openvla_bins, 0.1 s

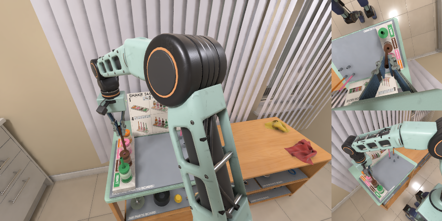R -201 91 612, 0 83 56, -99 9 -13, 10. Base. Camera 698, 0 -82 -57

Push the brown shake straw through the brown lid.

128 129 129 128 128 128 1 128 128 128
